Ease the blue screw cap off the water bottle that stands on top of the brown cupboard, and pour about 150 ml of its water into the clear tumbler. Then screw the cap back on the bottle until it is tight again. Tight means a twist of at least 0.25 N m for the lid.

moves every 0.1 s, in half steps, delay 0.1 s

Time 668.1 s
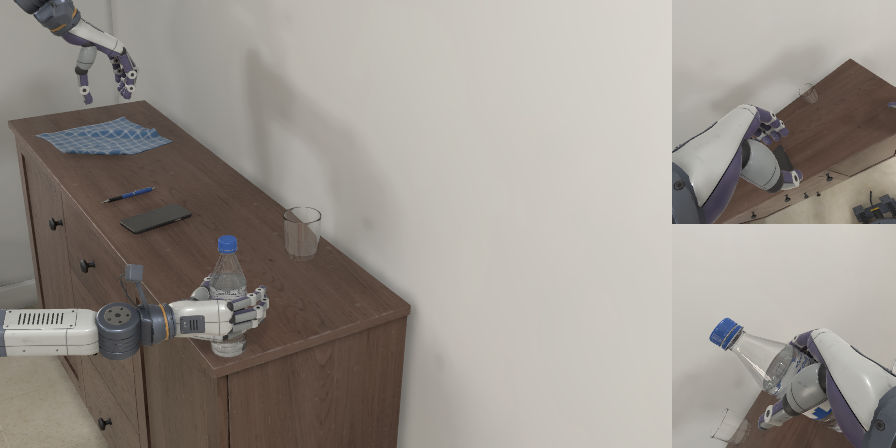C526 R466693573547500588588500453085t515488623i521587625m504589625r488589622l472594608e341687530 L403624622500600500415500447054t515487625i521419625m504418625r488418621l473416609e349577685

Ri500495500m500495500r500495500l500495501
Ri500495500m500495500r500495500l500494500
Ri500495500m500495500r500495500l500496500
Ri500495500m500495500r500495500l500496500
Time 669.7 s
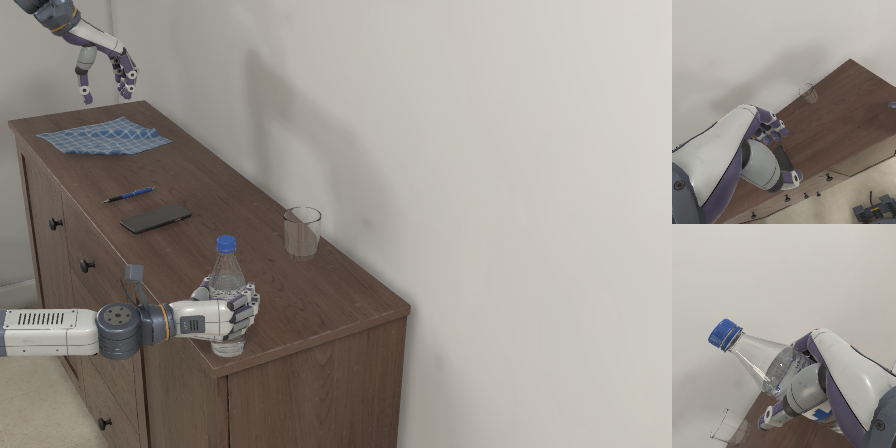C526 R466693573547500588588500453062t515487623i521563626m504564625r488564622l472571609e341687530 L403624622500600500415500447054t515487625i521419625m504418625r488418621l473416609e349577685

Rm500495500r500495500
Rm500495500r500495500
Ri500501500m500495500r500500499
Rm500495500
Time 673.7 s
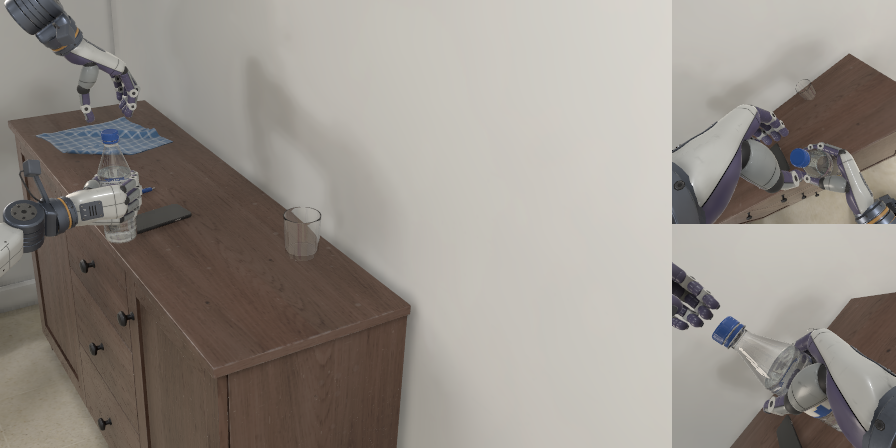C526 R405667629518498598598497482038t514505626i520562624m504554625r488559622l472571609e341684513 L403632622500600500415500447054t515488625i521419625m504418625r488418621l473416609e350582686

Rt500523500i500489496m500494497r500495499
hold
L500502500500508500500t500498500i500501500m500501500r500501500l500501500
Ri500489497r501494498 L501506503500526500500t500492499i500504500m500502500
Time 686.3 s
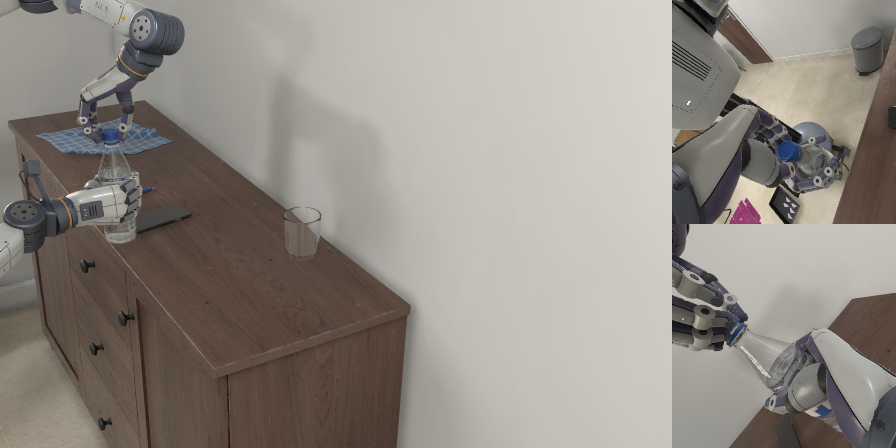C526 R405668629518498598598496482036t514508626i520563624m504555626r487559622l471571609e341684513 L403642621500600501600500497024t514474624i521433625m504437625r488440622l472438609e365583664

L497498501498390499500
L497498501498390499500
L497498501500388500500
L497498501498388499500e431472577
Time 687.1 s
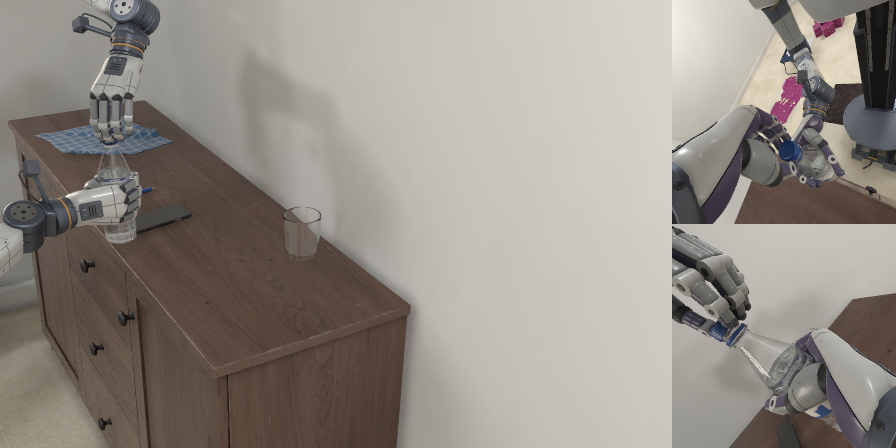C526 R405668629518498598598495482037t513507626i520563624m504555626r487559622l471571609e341684512 L403642622499600501512499599024t516474624i521433625m504437625r488440622l472438609e345577690

L496496498499404497500
L496496498499432497500
L496494498499460497500
L498490499
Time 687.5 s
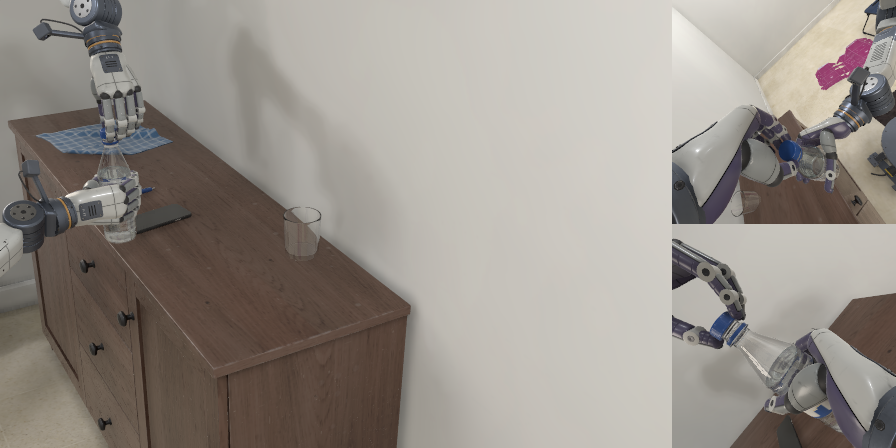C526 R405667629518498598598496482037t514507626i520563624m504555626r487559622l471571609e341684513 L403641622499600500451500587024t517474625i521433625m504437625r488440622l472438609e334561690

L498478499t500492498i499505499m500501499
L497464501
L497452501
L498450499m500502500
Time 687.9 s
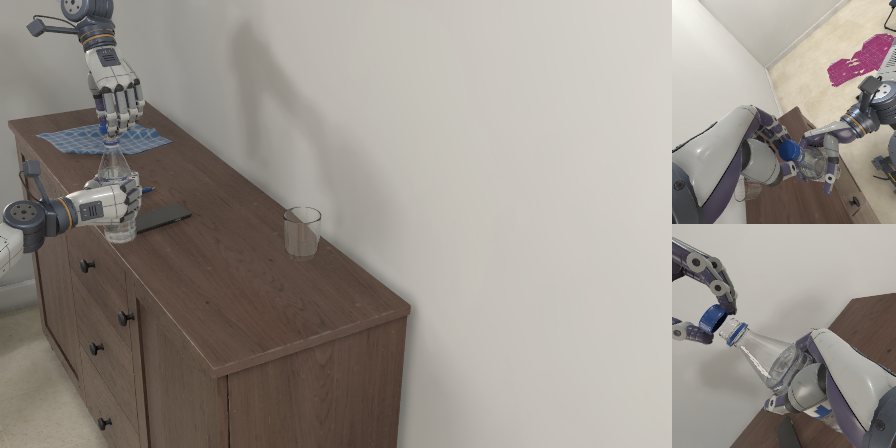C526 R405668629518498598598496482037t514507626i520563624m504555626r487559622l471571609e341684513 L403637622500600500444500583024t516473624i521432625m504436625r488440622l472438609e332556688

L498458499
L500470500
L502484501
L500494500
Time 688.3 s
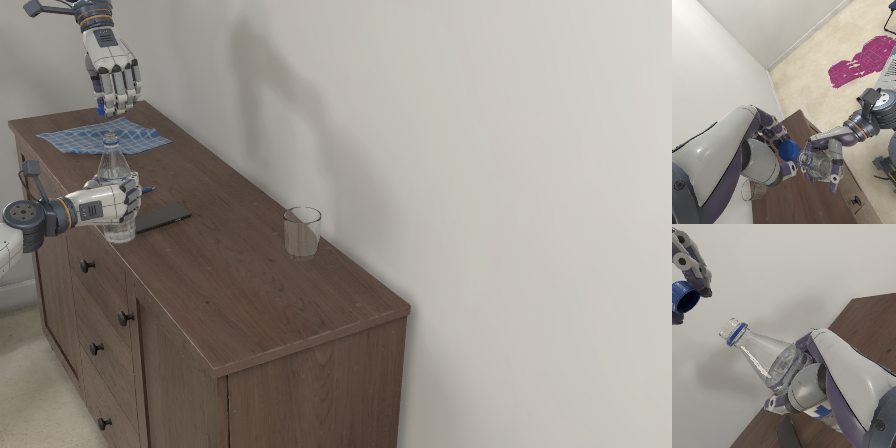C526 R405668629518498598598496482037t514507626i520563624m504555626r487559622l471571609e341684513 L402629621500600500444500583024t516473624i521432625m504436626r488440622l472438609e329554688

hold
hold
hold
R511502501497502501500
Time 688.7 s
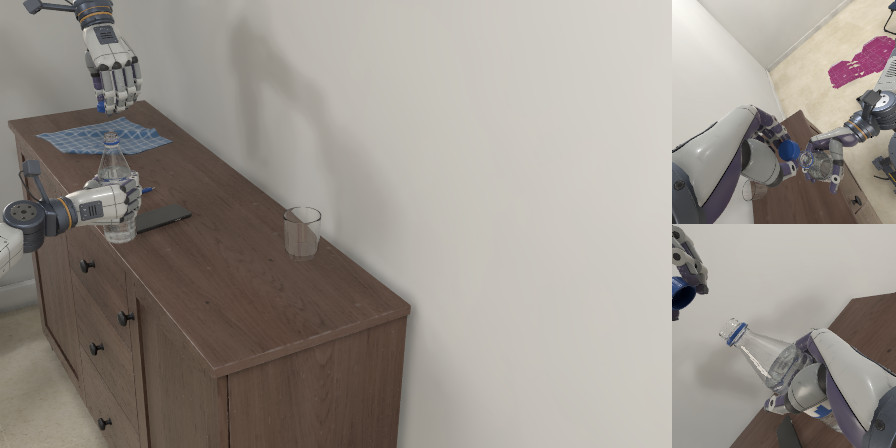C526 R405668629518498598598496482037t514507626i520563624m504555626r487559622l471571609e341684513 L403629622500600500444500583024t516473624i521432625m504436626r488440622l472438609e329553688

R524506502495504502500
R548510503490510501500
R570516506486514501500 Lt499493498
R591522508481518501500
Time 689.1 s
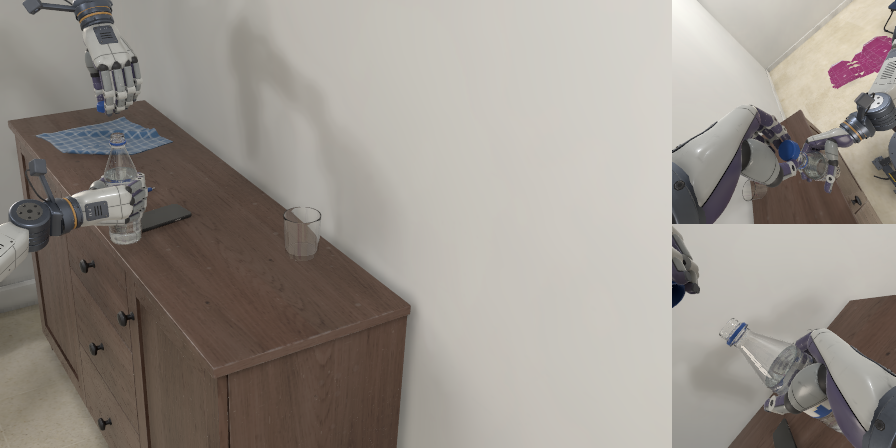C526 R409669630521501598598496479037t514507626i520563624m504555626r487559622l471571609e344684514 L402629622500600500444500583024t516473624i521432625m504436626r488440622l472438609e329553688

R602526509477520501500
R608526510476522503500
R610526511476524503500
R610526511477524501500e572494552
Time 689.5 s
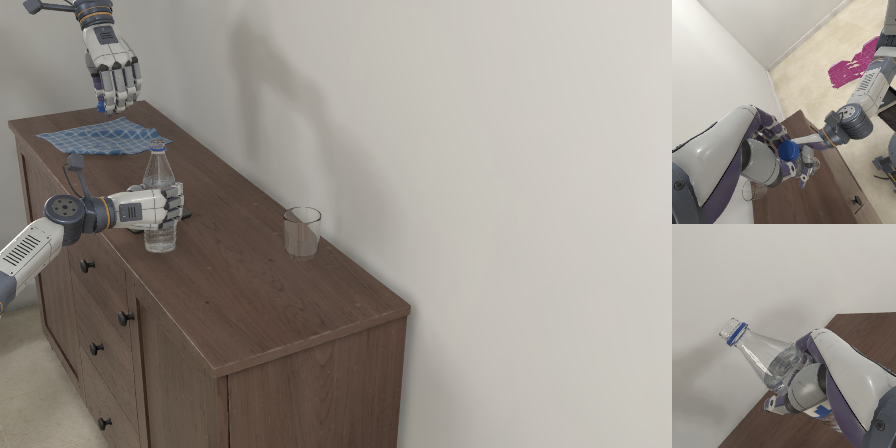C526 R429674631533514593594493468037t514507626i520563624m504555626r487559622l471571609e357686521 L403629622500600500444500583024t515473624i521432625m504436626r488440622l472438609e329553688

R610526511477524501500e580488550
R610526511476522503500e578484553
R610526511476522503500e582478555
R609526513476522503500e582472555
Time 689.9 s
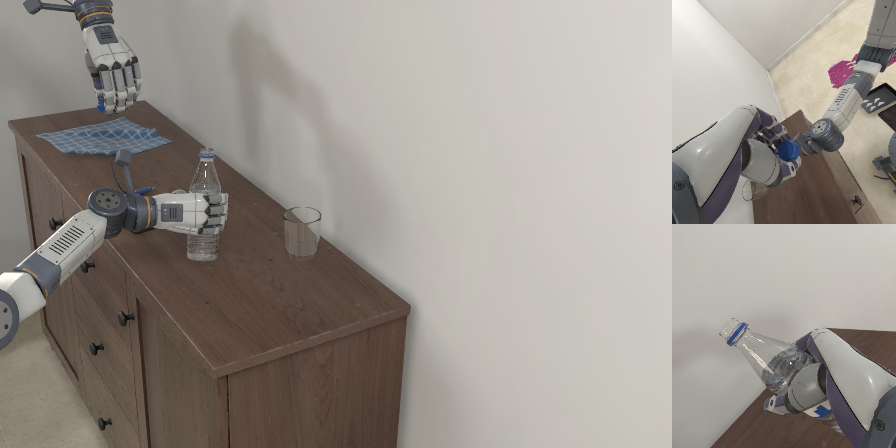C526 R451680633547527584588488455037t514507626i520563624m504555626r487559622l471571609e371684531 L403629622500600500444500583024t515473624i521432625m504436626r488440622l472438609e329553688

R610524511476524503500e576468561
R610526511474524502500
R605526511471522503500
R586528510468518505500
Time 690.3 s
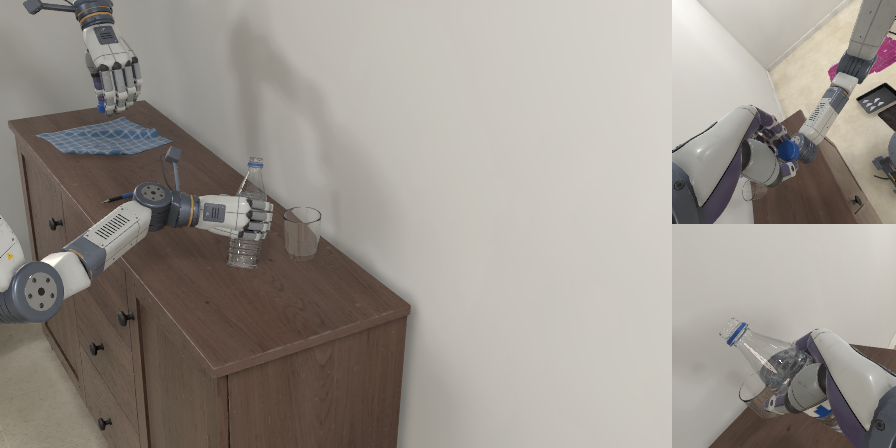C526 R473686635558540571581481444037t514507626i520563624m504555626r487559622l471571609e385678543 L403629621500600500444500583024t515473624i521432625m504436626r488440622l472438609e329553688

R564526507464514508500
R535524503460508510500
R514520499459504509500
R501520498459500512500 Lt501493499
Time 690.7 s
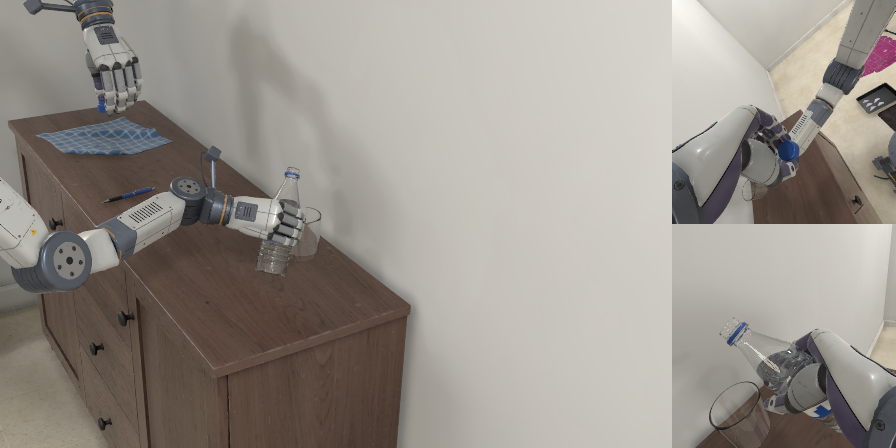C526 R487692635563556554576471442037t514507626i520563624m504555626r487559622l471571609e393672555 L403629622500600500444500583024t515473624i521432625m504436626r488440622l472438609e329553688

R498522499459500512500t500523500r501495498l501497500
R497522501464500512500
R497520501467500510500
R497516501476500507500
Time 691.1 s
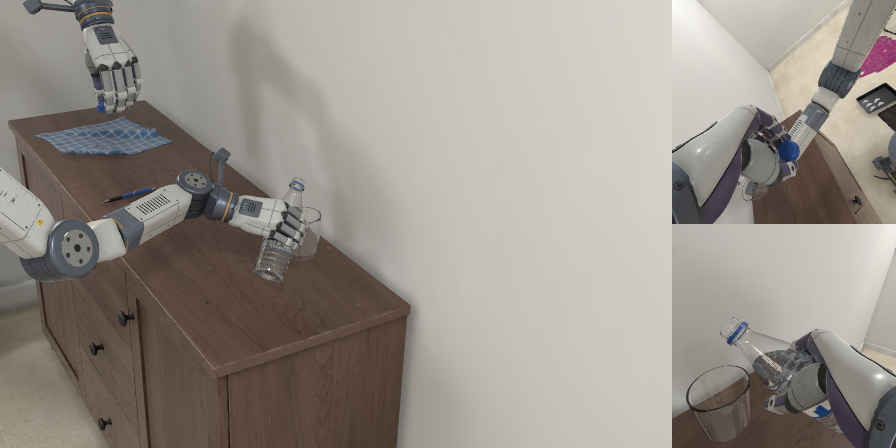C526 R487697635558572538578463450037t515507626i520563624m504555626r487559622l471571609e394669559 L403629621500600500444500583024t515474624i521432625m504436626r488440622l472438609e329553688

R499510502479500505500
R498508499486500506500
R499504502491500504500
hold
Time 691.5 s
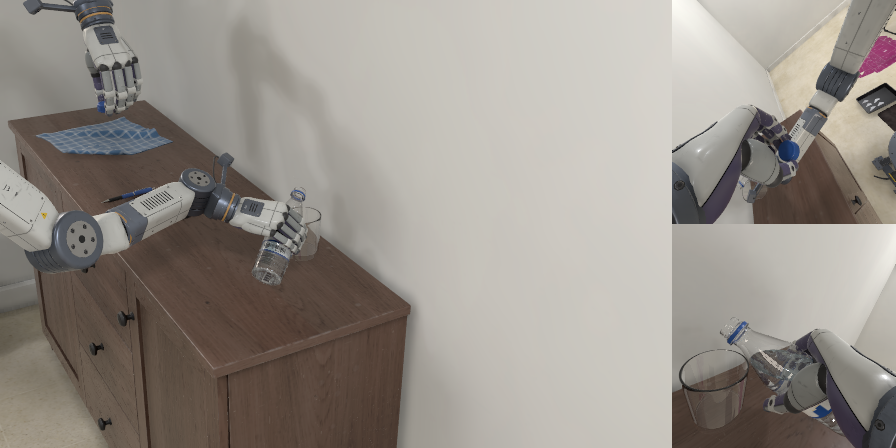C526 R487701634555579527580459456038t515506626i520563624m504555626r487559622l472571609e395667562 L403629622500600500444500583024t515474624i521432625m504436626r488440622l472438609e329553688

R499498502497500501500
hold
hold
R499502488492498502500
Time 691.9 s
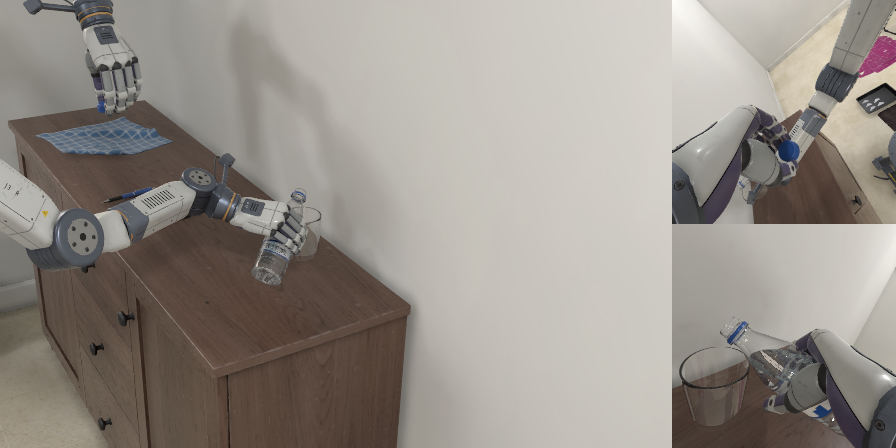C526 R487701634555580526580459456038t515506626i520563624m504555626r487559622l472571609e395667563 L403629622500600500444500583024t515474624i521432625m504436626r488440622l472438609e329553688

R501508482485496503500
R500512479479496505500
R498508487477498506500t501527498i500484495m501490495r501494498l501497500
R497496489476500507500
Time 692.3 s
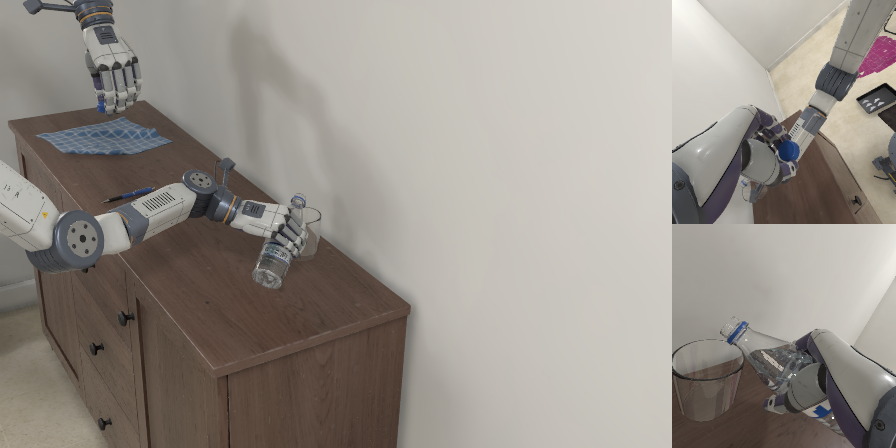C526 R487703632553582520582457461038t516506626i520563624m504555626r487559622l472571609e396667562 L403629622500600500444500583024t515474624i521432625m504436626r488440622l472438609e329553688

R497486494476500507500
R496482495478500507500t500526497i500483495m501489495
R497484496484500505500e512488504
R497486496488500505500t499527496i500481494m501487495l501497499
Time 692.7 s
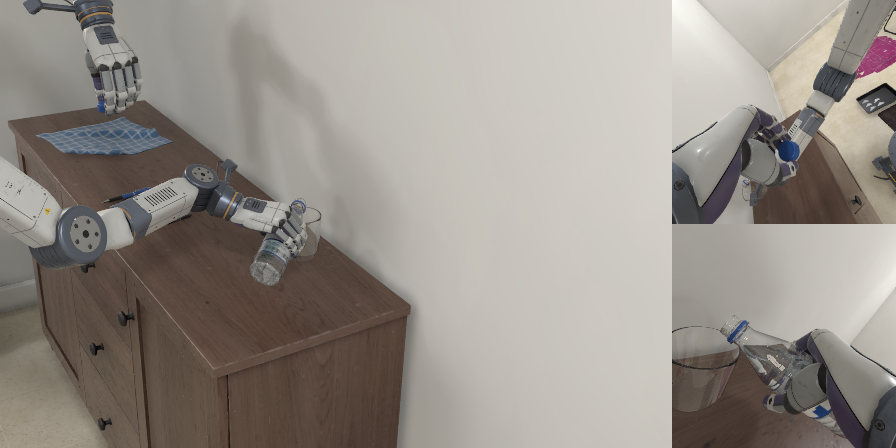C526 R487702630550586508583455468033t518510626i520562624m504554625r487558622l472570610e397666564 L403629622500600500444500583024t515474624i521432625m504436626r488440622l472438609e329553688

R499488497489500503500t500531493i499475493m501484495
hold
R498494499495500502500t500531494i500475493r500496498
Rt500532494i502473492r500497499
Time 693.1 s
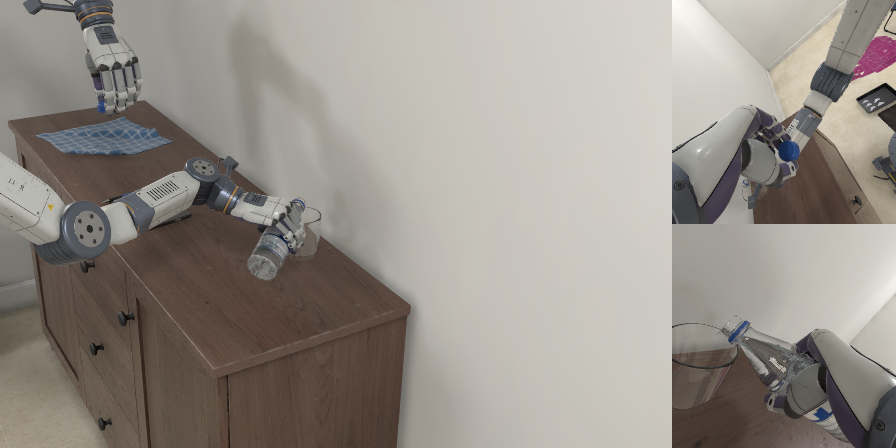C526 R486700629548588502584455471028t518512624i517560625m502550626r488555621l473567609e398664564 L403629621500600500444500583024t515474624i521432625m504436626r488440622l472438609e329553688

R498494499496500503500
R500494500t500534494i502471490
R500494500497500501500
R498494499497500501500
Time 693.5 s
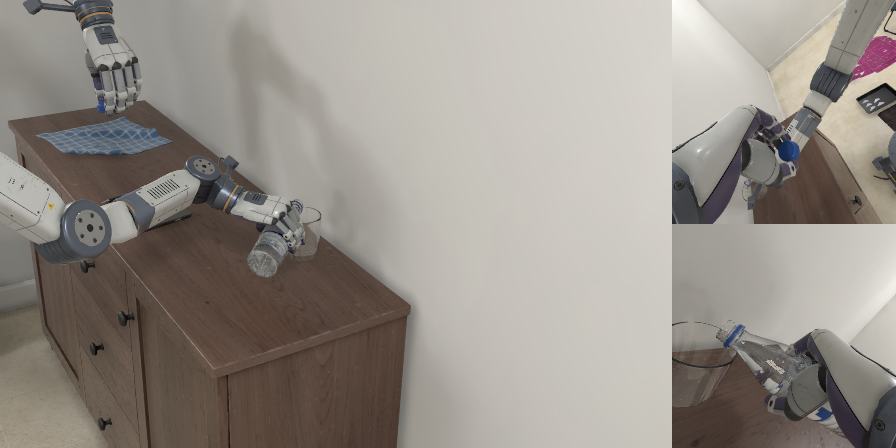C526 R486700629547588500585455471029t517511623i523562628m502549626r487555621l473567609e398664564 L403629621500600500444500583024t515474624i521432625m504436626r488440622l472438609e329553688

hold
R498496499496500503500t501535493i496469488r501497499
R498496499
R500494500495500502500
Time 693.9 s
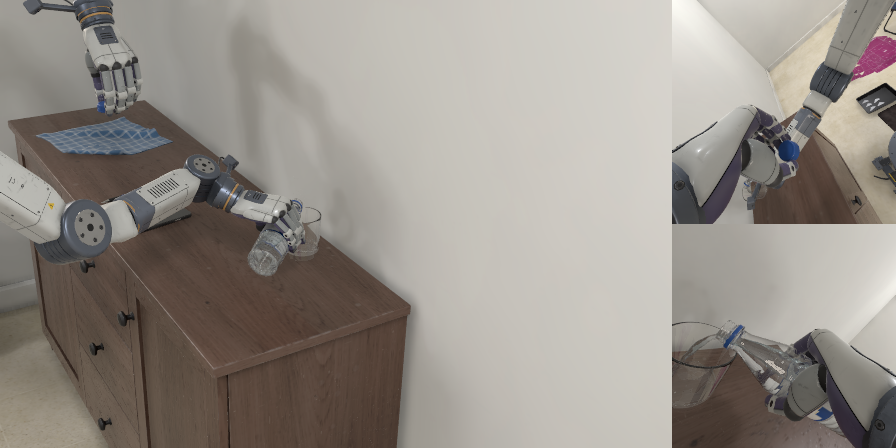C526 R486700629547588499585455472029t516511623i523562628m502549626r487555621l473567609e399664564 L403629622500600500444500583024t515474624i521432625m504436626r488440622l472438609e329553688

hold
R500494500
R498496499497500501500
R498494499
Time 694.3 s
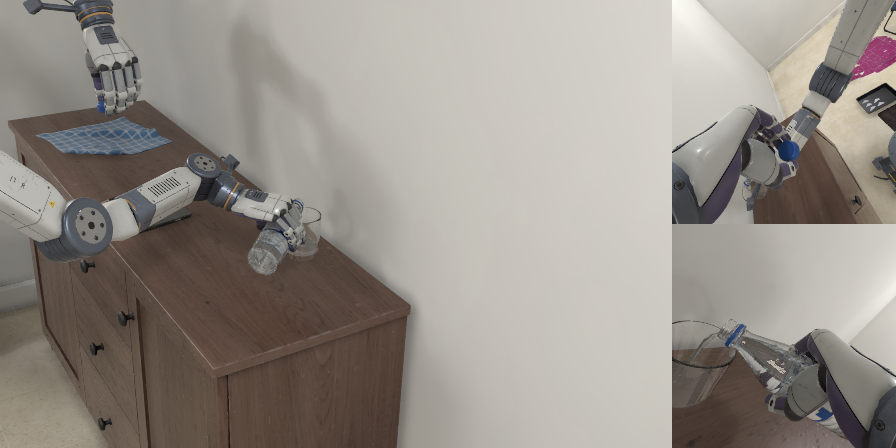C526 R486699628547588497585455473028t517512623i521562628m502549626r488555621l473567609e399663565 L403629622500600500444500583024t515474624i521432625m504436626r488440622l472438609e329553688

R498496499497500501500
R497494501497500501500
R497496501496500503500
hold
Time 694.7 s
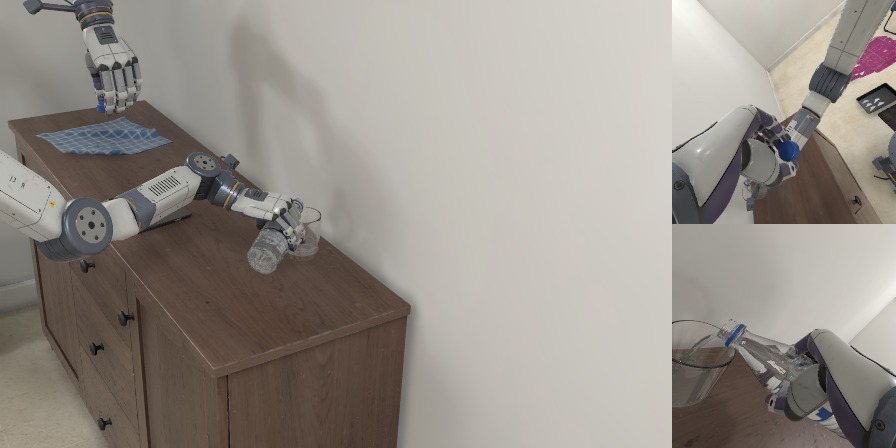C526 R486699628546589496585454473028t517512623i521562628m502549626r488555621l473567609e399663565 L403629622500600500444500583024t515474624i521432625m504436626r488440622l472438609e329553688

R500496500497500501500
R500494500497500501500
R498494499
R498496499497500501500
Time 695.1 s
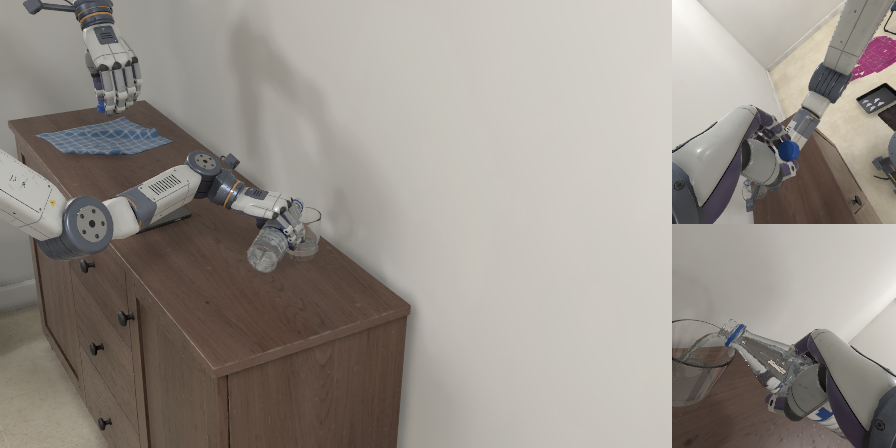C526 R486698628546589495585454474028t517512623i521562628m502549626r488555621l473567609e399663566 L403629622500600500444500583024t515474624i521432625m504436626r488440622l472438609e329553688

hold
hold
hold
hold
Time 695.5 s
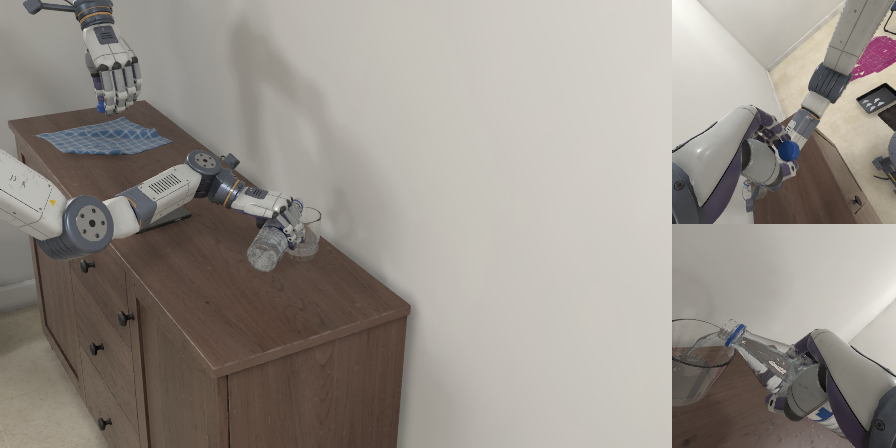C526 R486698628546589494585454475028t517512623i521562628m502549626r488555621l473567609e399663566 L403629622500600500444500583024t515474624i521432625m504436626r488440622l472438609e329553688

hold
R498496499499500502500
hold
R498496499497500501500
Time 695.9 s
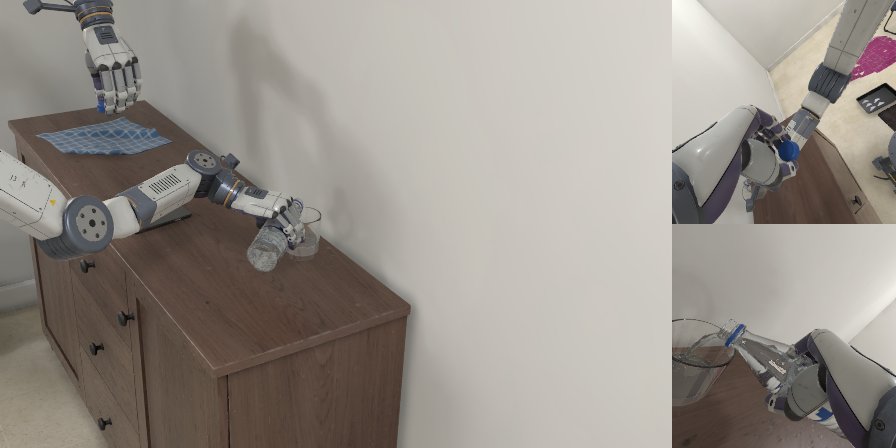C526 R486698628546589494585454475028t517512623i521562628m502549626r488555621l473567609e399663566 L403629622500600500444500583024t515474624i521432625m504436626r488440622l472438609e329553688

R500496500497500501500
R500496500496500503500
R500494500
R498494499497500501500
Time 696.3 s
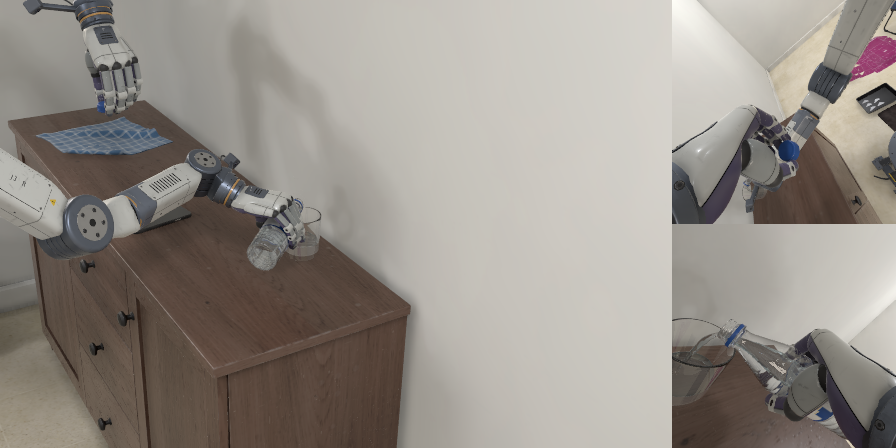C526 R486698628545589493586455475028t517512623i521562628m502549626r488555621l473567609e399663566 L403629622500600500444500583024t515474624i521432625m504436626r488440622l472438609e329553688

R497494501497500501500
hold
R500496500497500501500
hold
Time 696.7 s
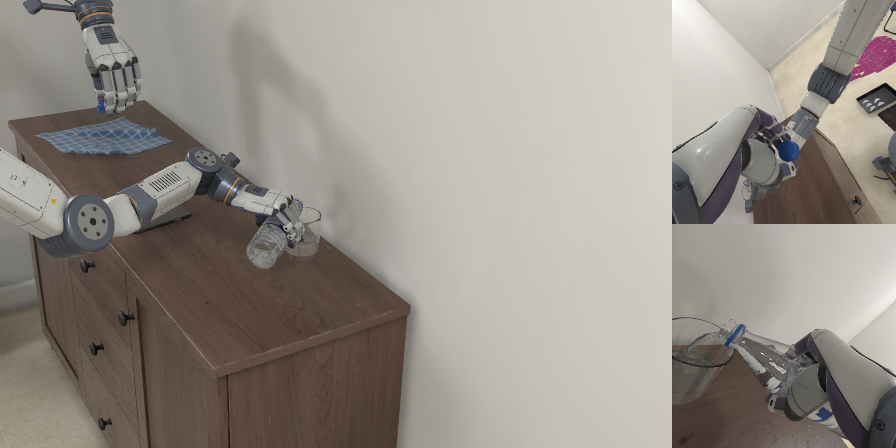C526 R486697628545589492586455476028t517512623i521562628m502549626r488555621l473567609e399662566 L403629621500600500444500583024t515474624i521432625m504436626r488440622l472438609e329553688

hold
hold
hold
hold
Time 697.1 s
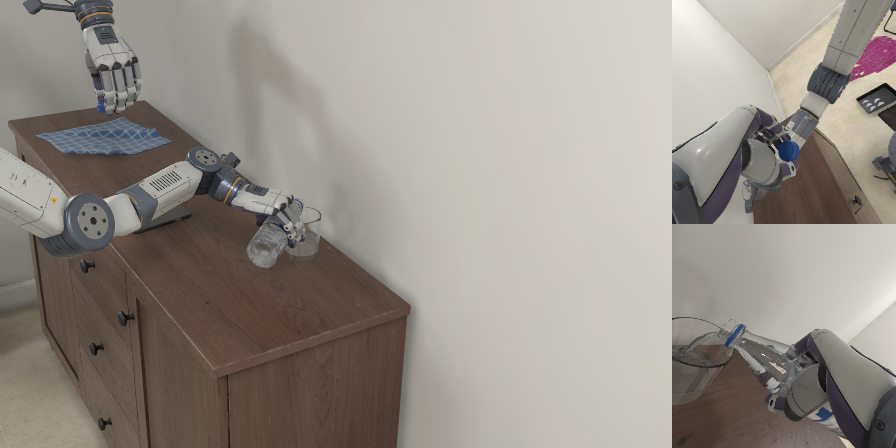C526 R486697628545589491586454476028t517512623i521562628m502549626r488555621l473567609e399662566 L403629622500600500444500583024t515474624i521432625m504436626r488440622l472438609e329553688

R499496502499500502500
R497496501497500501500
hold
R498496499497500501500
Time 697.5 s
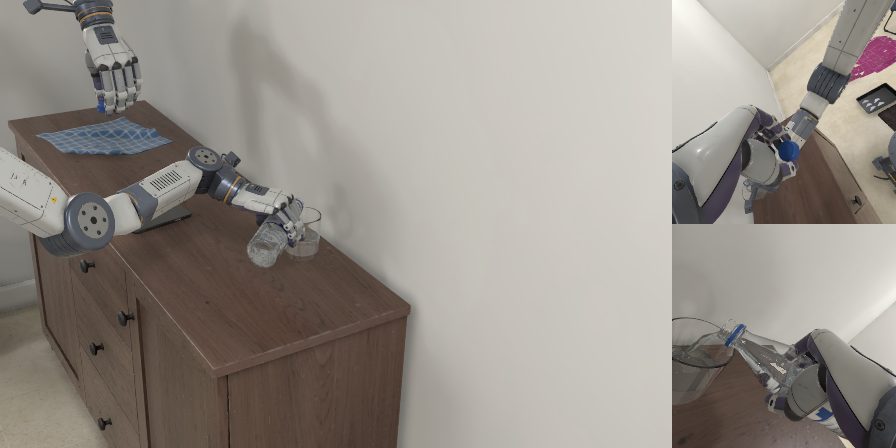C526 R486697628544589491586455476028t517512623i521562628m502549626r488555621l473567609e400662567 L403629622500600500444500583024t515474624i521432625m504436626r488440622l472438609e329553688

R500496500496500503500
R500494500
hold
hold
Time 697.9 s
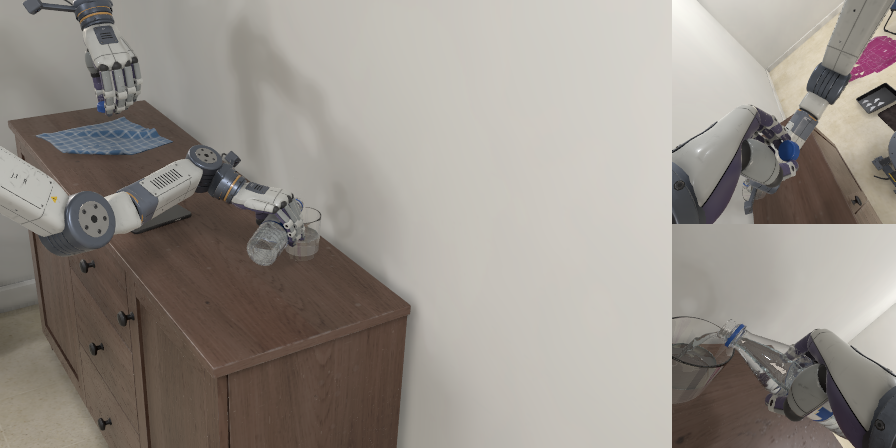C526 R486696628544589489586455477028t517512623i521562628m502549626r488555621l473567609e400662567 L403629621500600500444500583024t515474624i521432625m504436626r488440622l472438609e329553688

hold
hold
hold
hold
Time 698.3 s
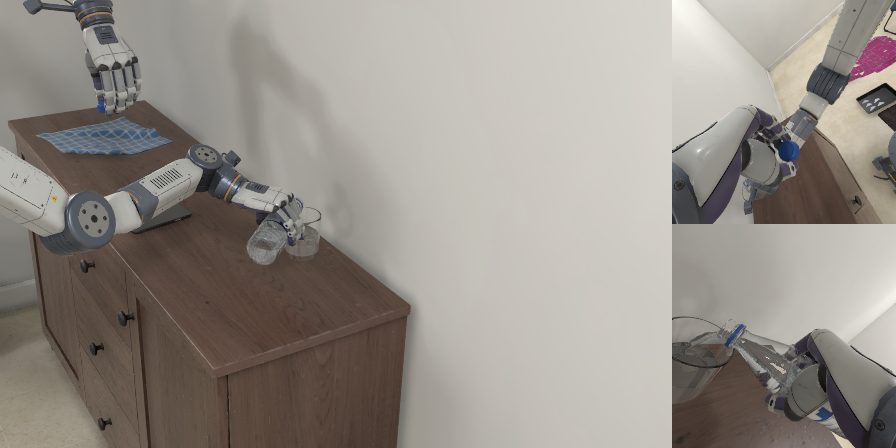C526 R486696628544589489586455477028t517512623i521562628m502549626r488555621l473567609e400662567 L403629622500600500444500583024t515474624i521432625m504436626r488440622l472438609e329553688

hold
hold
hold
hold
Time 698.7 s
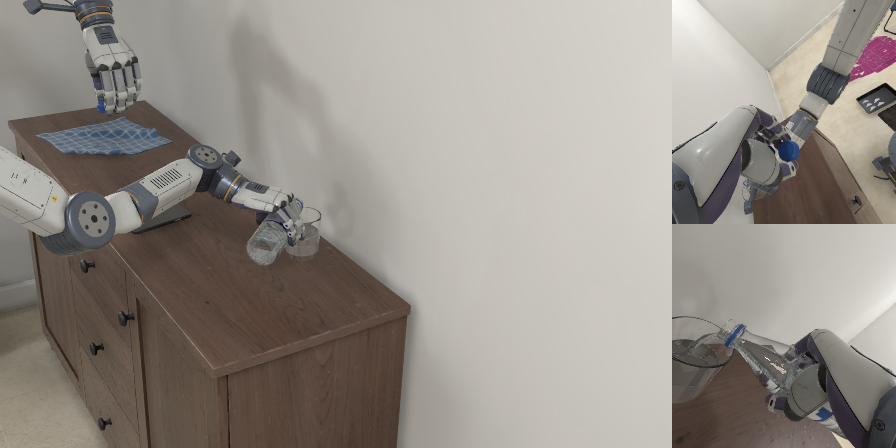C526 R486696628544589489586455477028t517512623i521562628m502549626r488555621l473567609e400662567 L403629622500600500444500583024t515474624i521432625m504436626r488440622l472438609e329553688

hold
hold
hold
hold
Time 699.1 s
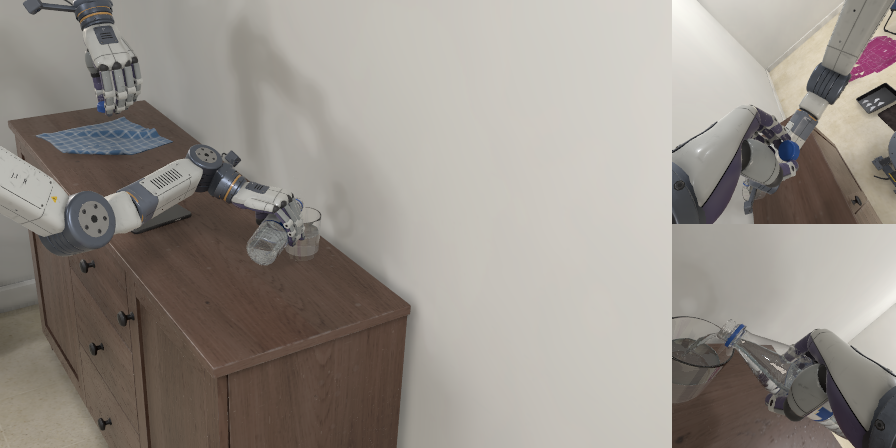C526 R486696628544589489586455477028t517512623i521562628m502549626r488555621l473567609e400662567 L403629622500600500444500583024t515474624i521432625m504436626r488440622l472438609e329553688

Lt502493498i500506498
R500500500
R500504500505500498500
R499508502511500497500
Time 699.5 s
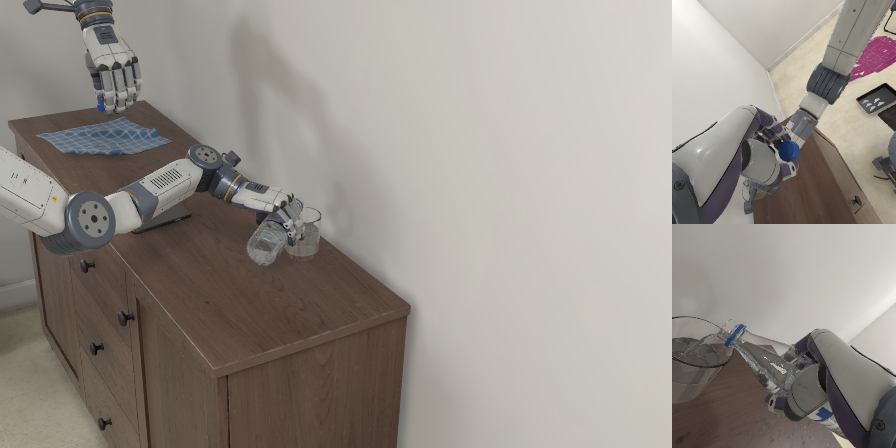C526 R486696628544589489586455477028t517512623i521562628m502549626r488555621l473567609e400662567 L403629622500600500444500583024t516474624i521432625m504437626r488440622l472438609e329553688

R499514502519500494500
R501518503524500493500
R501522503526500494500
R502522505526500494500
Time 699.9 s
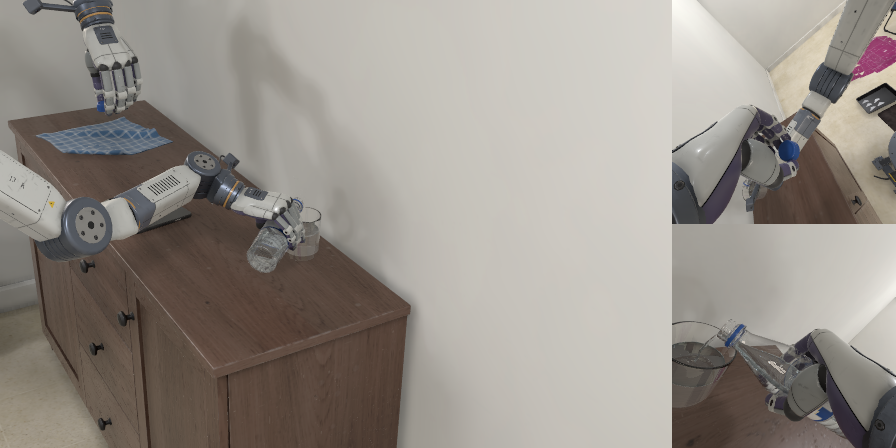C526 R486699629547588499585455472028t517512623i521562628m502549626r488555621l473567609e398664565 L403629622500600500444500583024t516474624i521432625m504437626r488440622l472438609e329553688

R501518507522500493500
R499514506516500495500
R500506504511500497500 Lt500493499
hold
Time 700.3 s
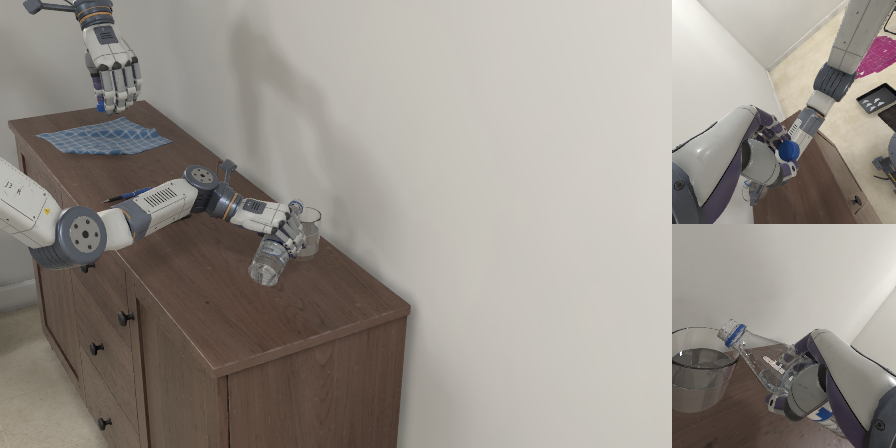C526 R487703630551585512583456466028t517512623i521562628m502549626r488555621l473567609e397666563 L403629621500600500444500583024t516474624i521432625m504437626r488440622l472438609e329553688

R500500500500500500500
hold
hold
hold
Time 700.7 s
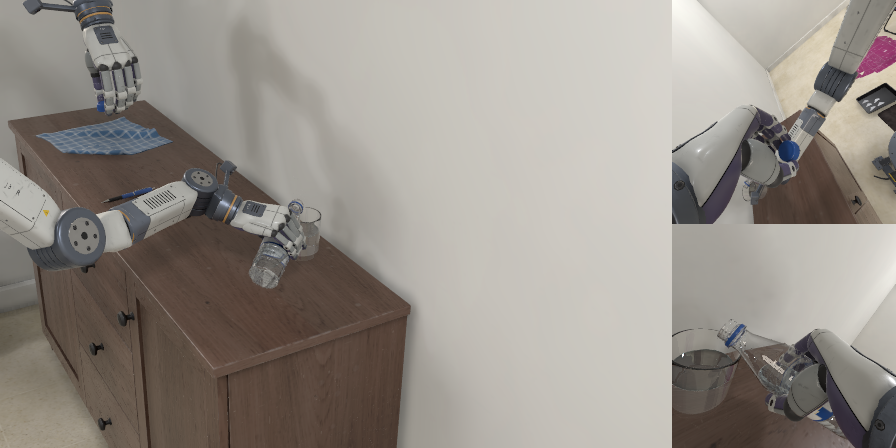C526 R487703630551585514582456465028t517512623i521562628m502549626r488555621l473567609e396666563 L403629621500600500444500583024t516474624i521433625m504437626r488440622l472438609e329553688

hold
hold
R500496500503500499500
R500492500508500498500
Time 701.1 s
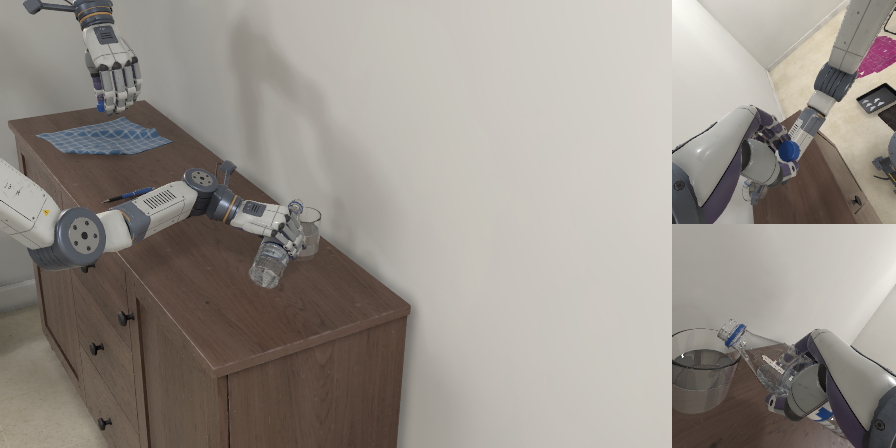C526 R487703631551585514582456465028t517512623i521562628m502549626r488555621l473567609e396666563 L403629622500600500444500583024t516474624i521433625m504437626r488440622l472438609e329553688

R500486500516498495500
R502482501523498492500e501510473
R504476500530498491500
R504474502535498489500
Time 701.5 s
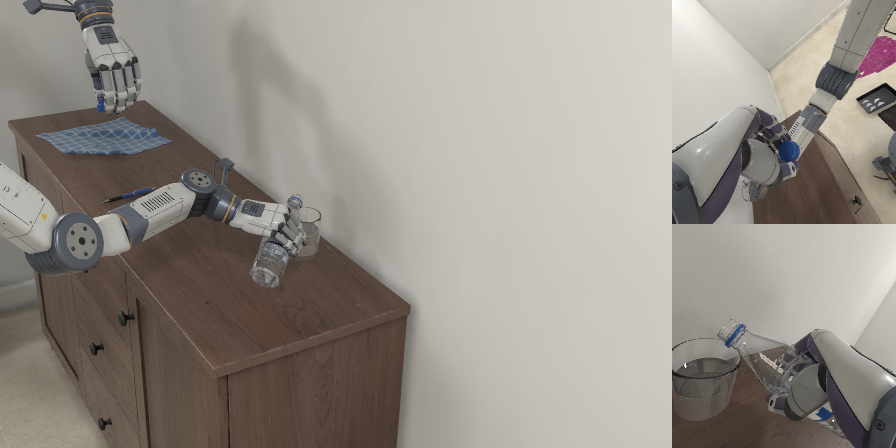C526 R487701631554581522581457461028t517512623i521562628m502549626r488555621l473567609e396668560 L403629622500600500444500583024t516474624i521433625m504437626r488440622l472438609e329553688

R502474501538498489500
R501474503538498489500
R504476502538500489500
R501476503538500489500
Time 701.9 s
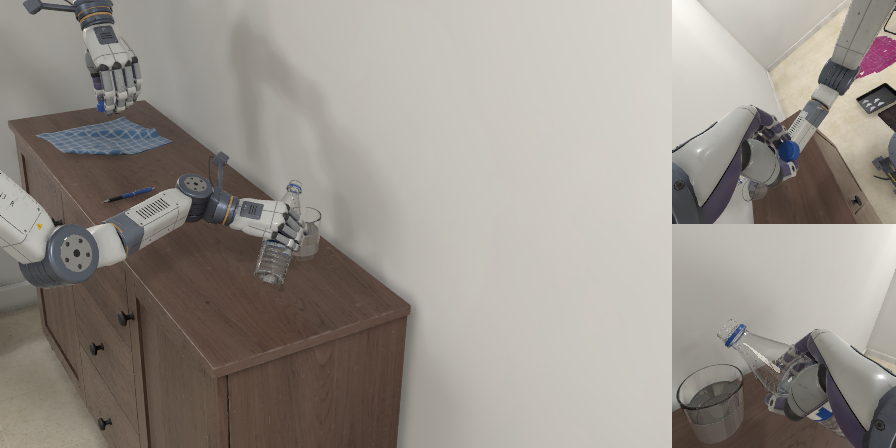C526 R488696632559569541579461452028t517512623i521562628m502549626r488555621l473567609e395671555 L403629622500600500444500583024t516474624i521433625m504437626r488440622l472438609e329553688

R495478502538498489500
R484476500540496490500
R459472496538492493500 Lt499492498i500505499
R430470494534488496500e465528443
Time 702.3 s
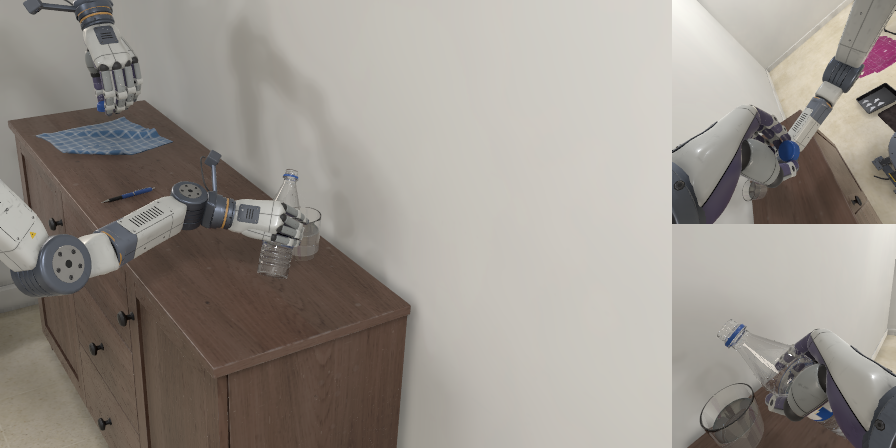C526 R487691634563552558577469444028t516512623i521562628m502549626r488555621l473567609e392673551 L403629622500600500444500583024t516474624i521433625m504437626r488440622l472438609e329553688

R407468491529484497500
R397468490526480498500
R392470490523478499500
R392472490521478500500 Lt501493499
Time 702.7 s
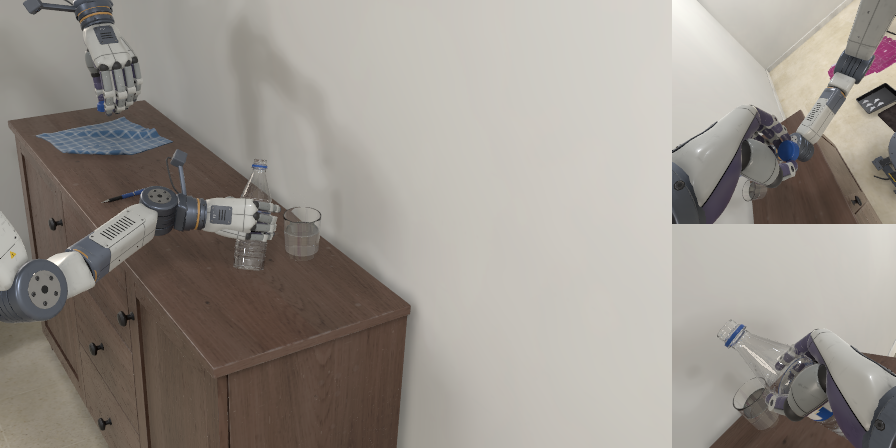C526 R471685633557537573582479446028t516512623i521562628m502549626r488555621l473567609e384679539 L403629621500600500444500583024t514474624i521432625m504436626r488440622l472438609e329553688

R389472490521478500500
R391472491521478500500
R389472490522478501500
R391472491522478501500
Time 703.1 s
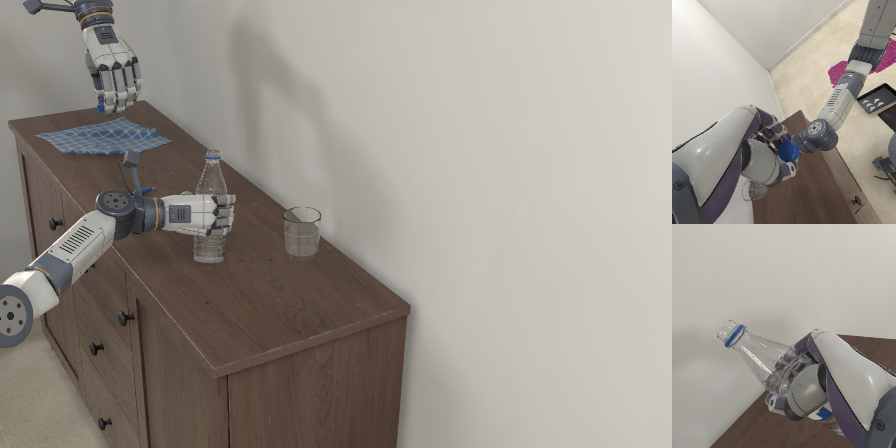C526 R450679631546525585589486456028t516512623i521562628m502549626r488555621l473567609e374683527 L403629622500600500444500583024t515474624i521432625m504436626r488440622l472438609e329553688

R389474490521478500500e452502445
R391474491521478500500e454500450
R391474491521478500500e450498453
R396472492522478501500e449498456
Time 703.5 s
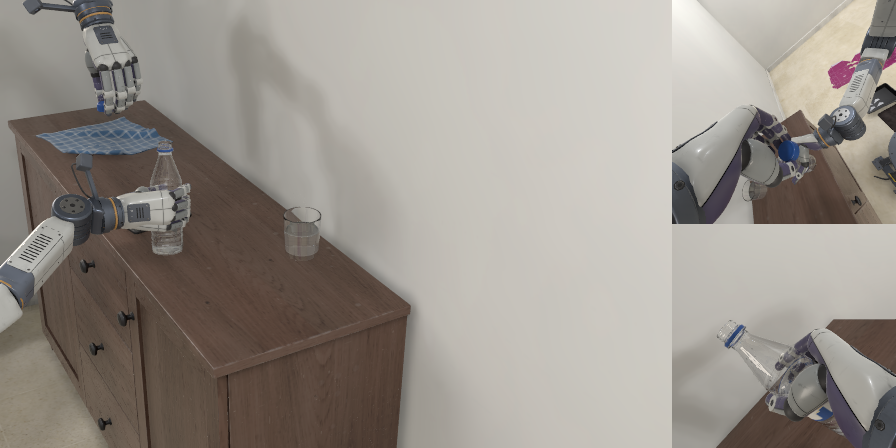C526 R428674630533513594594492468028t516513623i521562628m502549626r488555621l473567609e364683516 L403629622500600500444500583024t515474624i521432625m504436626r488440622l472438609e329553688

R408476494519482499500t503534493i498468488e455496465 Lt502493498
R425480496516484500500
R447488497512490499500
R469492499507494499500
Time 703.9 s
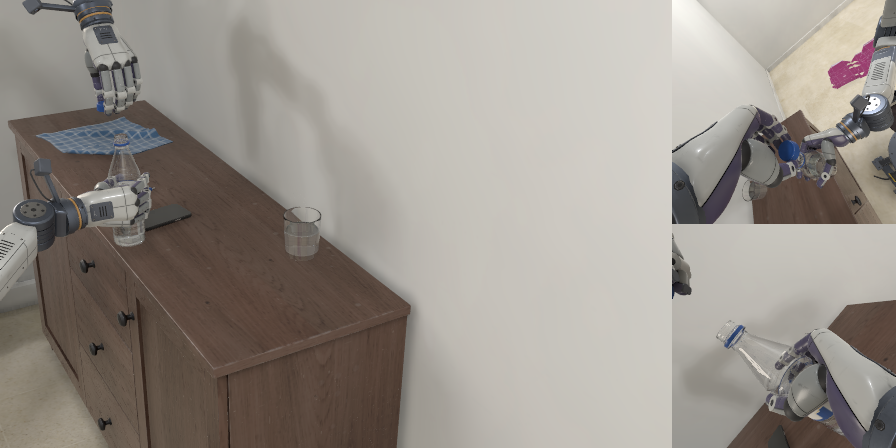C526 R409668629521500598598495479028t516513623i522563628m502549626r488554621l473567609e355683509 L402629621500600500444500583024t515474624i521432625m504436626r488440622l472438609e329553688

R485496499503496499500
hold
hold
hold
